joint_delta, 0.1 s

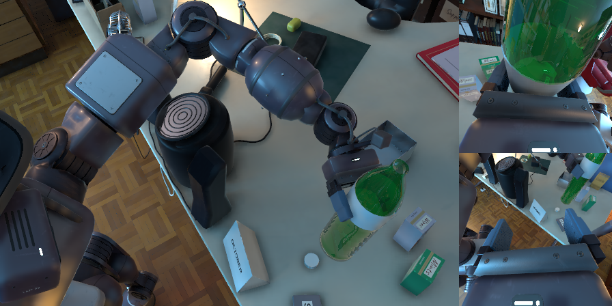R joints 93 43 8 143 -85 83 1, 533 -73 350, 8 95 -30, 97 -1 23, 94. L joints -24 122 61 94 13 33 -88, 817 286 242, 47 -85 -24, -84 -52 16, 78. Torso joints 27. Camera 714 -82 946, -21 51 -83, 96 26 -8

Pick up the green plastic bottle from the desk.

L565479447491435543697496
